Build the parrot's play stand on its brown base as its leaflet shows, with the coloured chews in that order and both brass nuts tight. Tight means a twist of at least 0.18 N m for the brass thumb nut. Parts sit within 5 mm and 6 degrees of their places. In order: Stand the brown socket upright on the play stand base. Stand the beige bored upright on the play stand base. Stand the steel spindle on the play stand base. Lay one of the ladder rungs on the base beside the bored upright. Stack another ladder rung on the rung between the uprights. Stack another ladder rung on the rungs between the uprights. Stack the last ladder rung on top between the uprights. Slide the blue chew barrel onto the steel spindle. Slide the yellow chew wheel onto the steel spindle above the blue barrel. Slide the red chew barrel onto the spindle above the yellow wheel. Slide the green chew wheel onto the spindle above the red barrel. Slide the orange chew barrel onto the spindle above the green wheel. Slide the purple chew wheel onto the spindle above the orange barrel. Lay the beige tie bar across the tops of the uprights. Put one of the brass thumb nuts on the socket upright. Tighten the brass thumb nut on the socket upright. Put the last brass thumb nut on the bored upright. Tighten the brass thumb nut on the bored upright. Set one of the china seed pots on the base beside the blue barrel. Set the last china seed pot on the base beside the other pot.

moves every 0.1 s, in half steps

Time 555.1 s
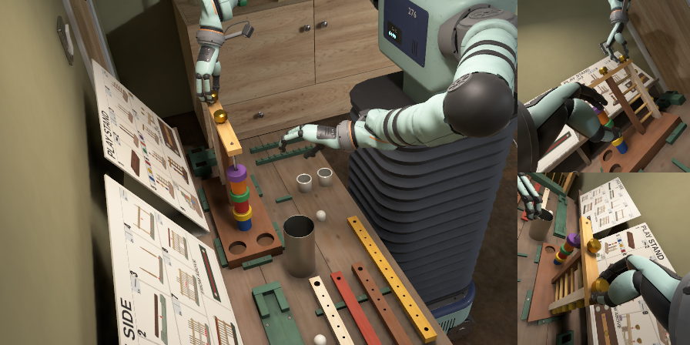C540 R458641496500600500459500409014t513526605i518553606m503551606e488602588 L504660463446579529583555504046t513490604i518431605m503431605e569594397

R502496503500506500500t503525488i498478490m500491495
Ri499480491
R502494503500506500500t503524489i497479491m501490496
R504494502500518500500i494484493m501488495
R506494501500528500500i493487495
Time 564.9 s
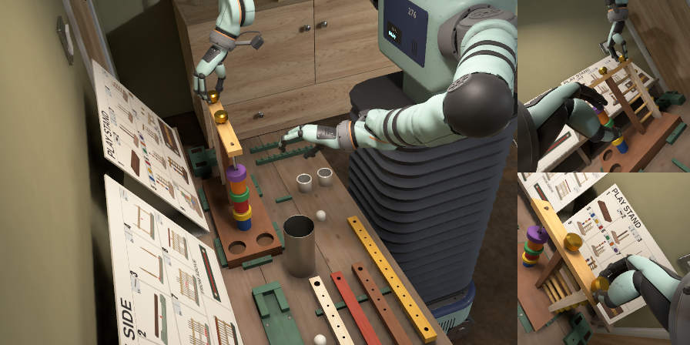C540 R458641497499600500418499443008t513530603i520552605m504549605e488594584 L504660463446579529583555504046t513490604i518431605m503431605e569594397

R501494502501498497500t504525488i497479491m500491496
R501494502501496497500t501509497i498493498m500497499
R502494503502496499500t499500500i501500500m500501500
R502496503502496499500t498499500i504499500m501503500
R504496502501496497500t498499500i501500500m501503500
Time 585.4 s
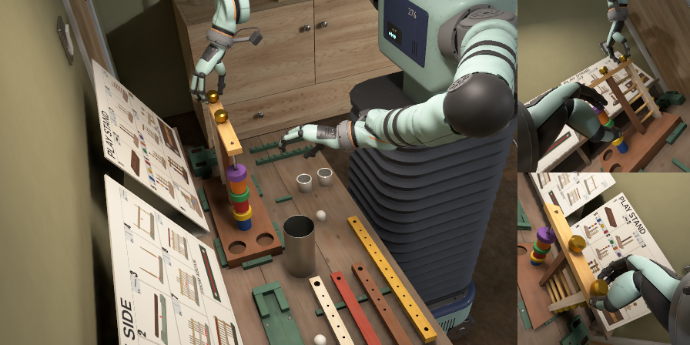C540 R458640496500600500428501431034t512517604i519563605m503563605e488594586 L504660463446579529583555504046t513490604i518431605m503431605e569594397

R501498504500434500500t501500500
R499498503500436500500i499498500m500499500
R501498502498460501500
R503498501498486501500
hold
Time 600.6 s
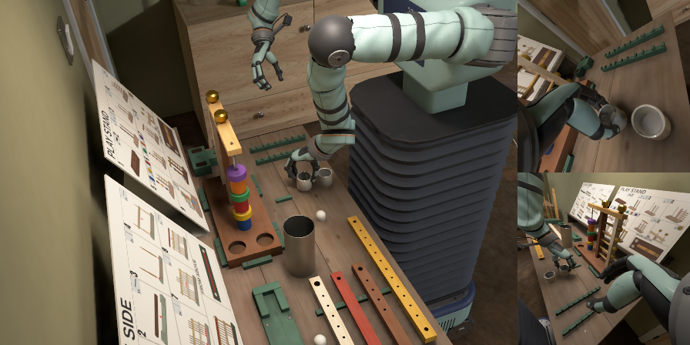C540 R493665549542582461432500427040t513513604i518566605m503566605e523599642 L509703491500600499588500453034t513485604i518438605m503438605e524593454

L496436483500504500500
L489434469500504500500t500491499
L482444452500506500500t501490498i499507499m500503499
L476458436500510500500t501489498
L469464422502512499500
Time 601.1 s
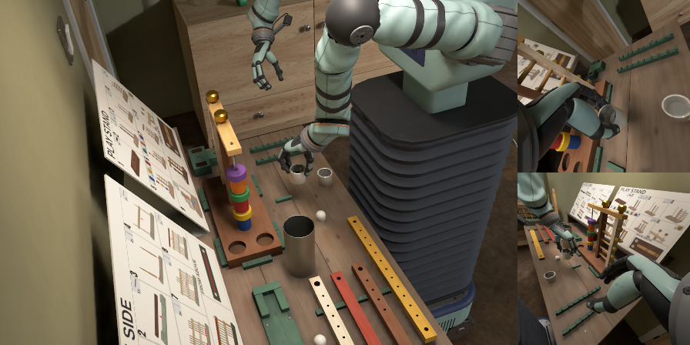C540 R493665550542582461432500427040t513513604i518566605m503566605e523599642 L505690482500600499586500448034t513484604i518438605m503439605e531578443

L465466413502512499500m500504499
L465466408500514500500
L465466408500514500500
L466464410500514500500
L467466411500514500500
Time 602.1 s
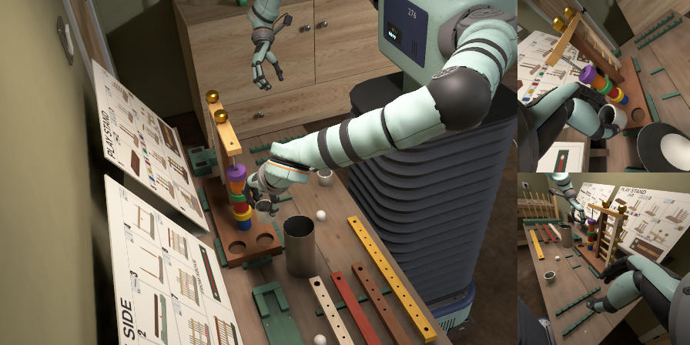C540 R493665549542582461432500427040t513513604i518566605m503566605e523599642 L484672431500600500569500427033t513484604i518438605m503439605e562593400

L454502449500512500500e481568503
L453528484500512500500e462572518
L454548514498510501500e457574529
L457560536498506501500e455578537
L462564547498504501500
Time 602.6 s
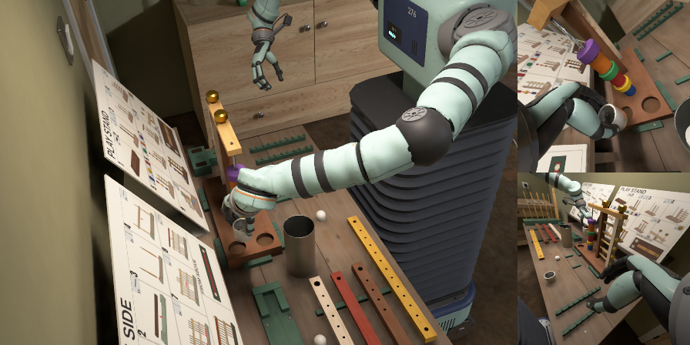C540 R493665549542582461432500427040t513513604i518566605m503566605e523599642 L473682429501600500562499422033t513484604i518438605m503439605e553613405

L470562545499504503500t500490498
L477554535499504503500
L488546522
L496538512
L501522504
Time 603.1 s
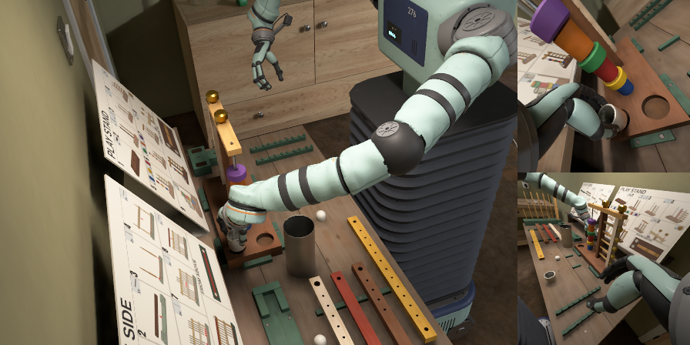C540 R493665549542582461432500427040t513513604i518566605m503566605e523599642 L467698436500600500560500420034t513484604i518438605m503439605e546625414

hold
hold
hold
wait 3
L502496503
hold
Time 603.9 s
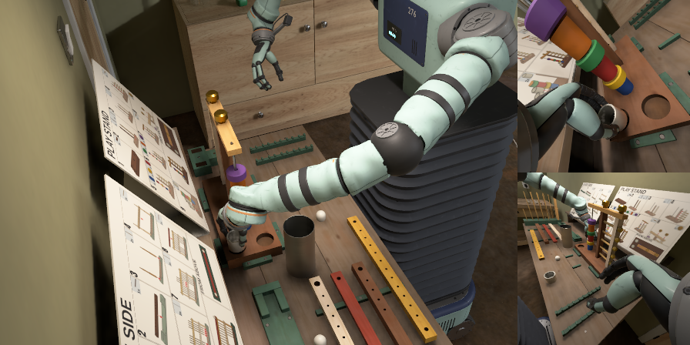C540 R493665549542582461432500427040t513513604i518566605m503566605e523599642 L467698436500600499560500420034t513484604i518438605m503439605e546625414

hold
hold
L502498503
L503502505501500502500
hold
hold
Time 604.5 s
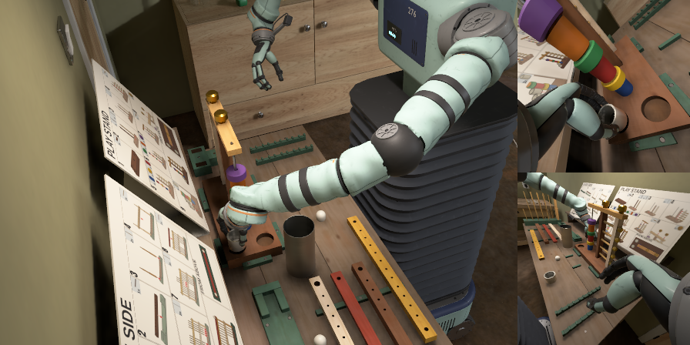C540 R493665549542582461432500427040t513513604i518566605m503566605e523599642 L467699437499600500560500420034t513484604i518438605m503439605e546626415

hold
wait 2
L500498500
L500500500t499490499m501504499
L502504499
L503506498
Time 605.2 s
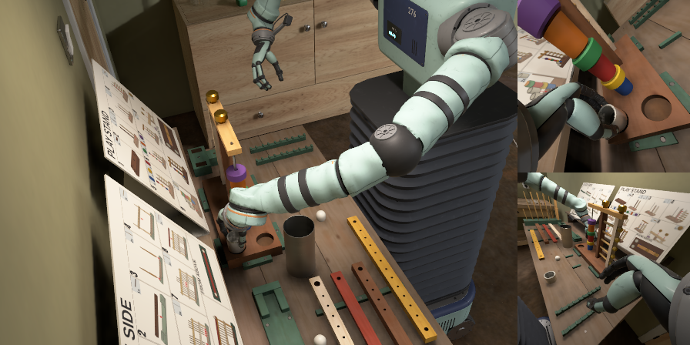C540 R493665549542582461432500427040t513513604i518566605m503566605e523599642 L467700437499600500560500420034t511485605i518438605m504439605e546627415

L504508499
L503508501499500503500
L503508501
L503508501
L503504501t501489498
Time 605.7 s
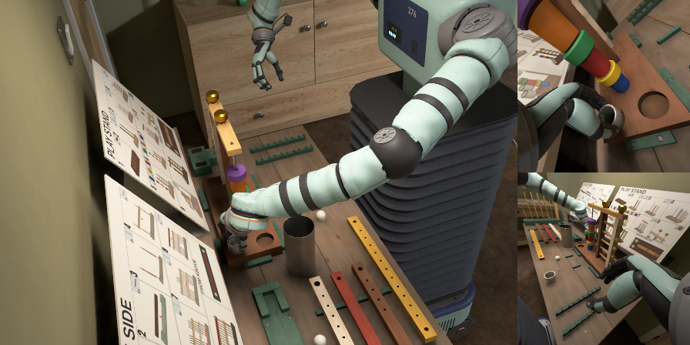C540 R493665549542582461432500427040t513513604i518566605m503566605e523599642 L467703437498600500560501420034t511485605i518438605m504439605e546629416

hold
hold
hold
Le499510503
L503498501e508526504
Lt502489498e510538508
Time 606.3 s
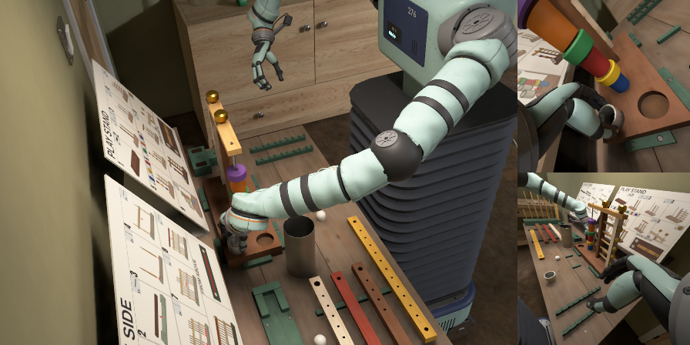C540 R493665549542582461432500427040t513513604i518566605m503566605e523599642 L467703437498600500560501420034t511485604i518438605m504439605e547632416

Le512542511
Le510544515
Le508542519
Le507540524
Le505540528
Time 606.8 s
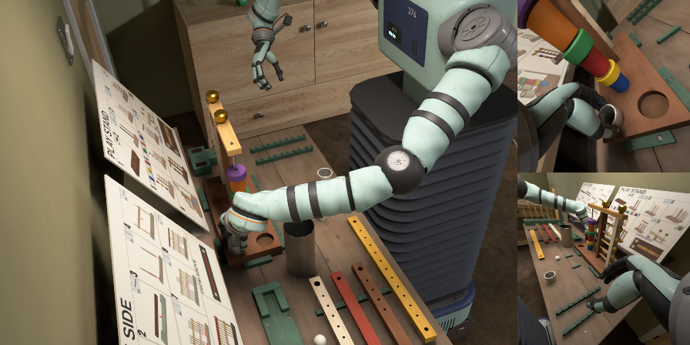C540 R493665549542582461432500427040t513513604i518566605m503566605e523599642 L467703437498600500560501420033t512484604i518438605m504439605e550643420

R506500494501500502500t500497500i500503500m500503500 Lt501492499i500505499m500503499e502536528
R516508477504498507500t500491500i500509500m500509500 Lt500498500i500501500m500501500
R525516459509494510500t500491500i500510500m500509500 L502498499t500501500i500499500m500499500
R536524442512492514500t500493500 L502498499t500501500i500499500m500498500
R542530430512492518500 Lt500502500i500498500m500498500
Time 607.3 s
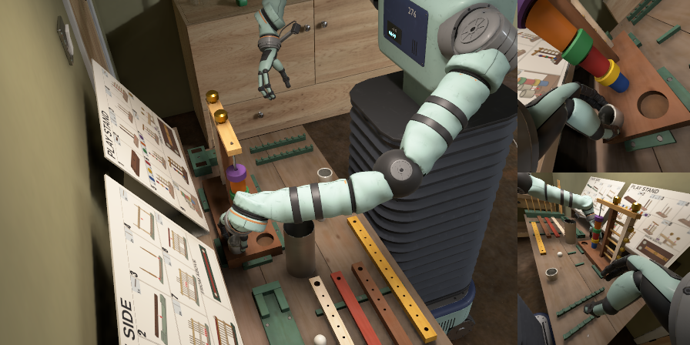C540 R498669542538587468435500424058t513504605i518575605m503575605e516602637 L467703437498600500560501420037t512486605i518437605m504437605e551647423

R544530422515490522500 Lt500502500i500498500m500497500
R545532419516492523500 Lt500506500i500494500m500493500
R545534417514492524500 Lt500506500i500493500m500493500
R548534417513492523500 L503492501i500495500
R550534416513492523500 L503476501
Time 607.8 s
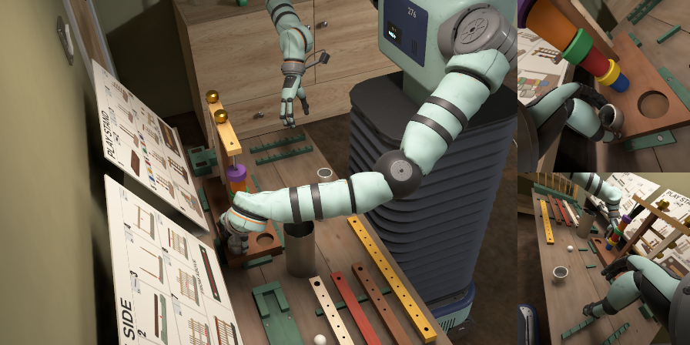C540 R510680520522596483443499418060t513503605i518576605m503575605e502624619 L467703437498600500560501420050t512492605i518430605m504430605e551647423

R551534418516490523500 L504456499
R548534422516490523500 L510444493
R546534425513492520500 L519442485502498499500
R539536440511492517500 L533440470504494499500
R532540454509494513500 L548438460506490501500
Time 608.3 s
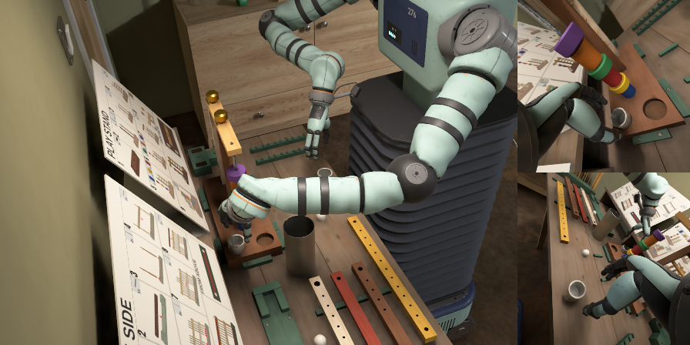C540 R521690500504600497450499413060t513503605i518576605m503575605e497643588 L470689433498600501562502422051t512493605i518429605m504429605e557644415

R520542472506496508500 L562436456507488503500
R511542488 L574436455510484501500
R505526497501500502500 L586444464512480499500
R501508502 L597456476513476501500
L605468487516474502500
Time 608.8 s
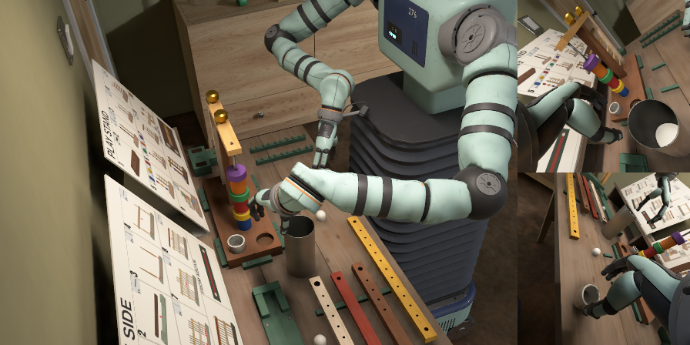C540 R524699496500600500452500412060t513503605i518576605m503575605e501649582 L491674423495600508575509434051t512493605i518429605m504429605e582640399

L609476497517472500500e626490473
L611480500517472500500e630486485
L611482500518472502500
L609480501518472502500
L609480504517472500500
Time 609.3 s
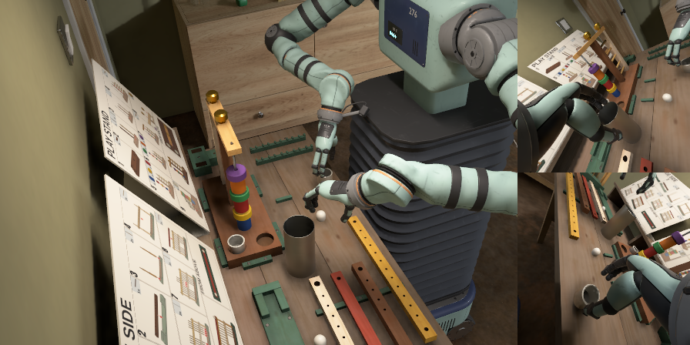C540 R524699496500600500452500412060t513503605i518576605m503575605e501649582 L521669423488597521589520459051t512493605i518429605m504429605e618634396

L608482502516472502500e629476534
L604484500516474502500e624488549
L589486500513478501500e603496553
L568488500509482499500e576500548
L539492500506490498500e542500530
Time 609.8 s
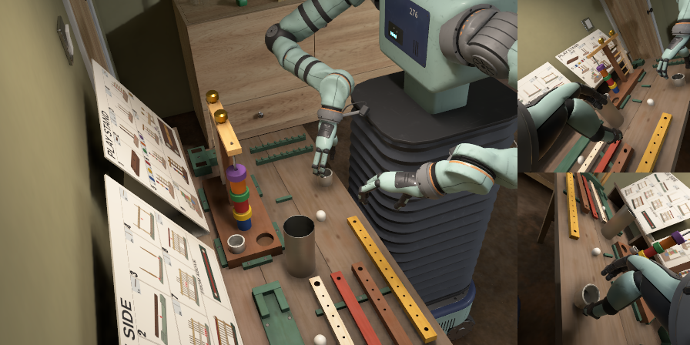C540 R524699496500600500452500412060t513503605i518576605m503575605e500649582 L546665424481594529595525482051t512493605i518429605m504429605e648630408

hold
hold
hold
hold
hold
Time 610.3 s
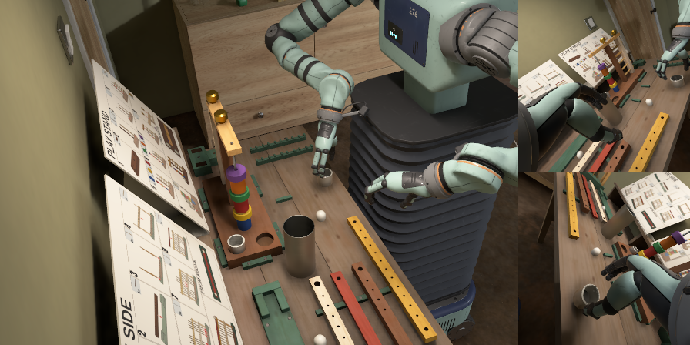C540 R524699496500600500452500412060t513503605i518576605m503575605e501649582 L547665424481593530596525484051t512493605i518429605m504429605e650630409

R502496503
hold
hold
L501498504
hold
hold
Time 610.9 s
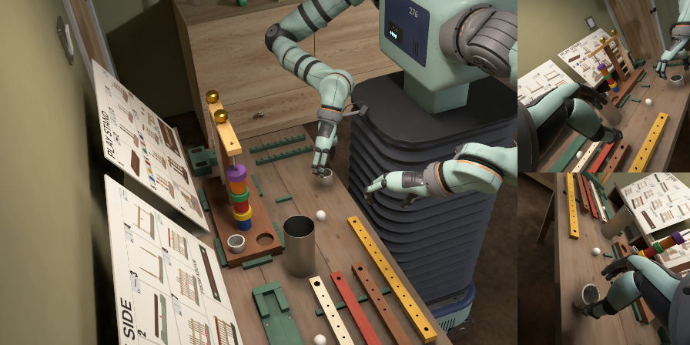C540 R524699496500600500452500412060t513503605i518576605m503575605e501649582 L547665424481593530596525484051t512493605i518429605m504429605e650630409

hold
R502508503t500505500i500495500m500495500
R501520504498498501500
R499522506t500505500i500495500m500495500
R499522506t500504500i500495500m500495500 L499496503
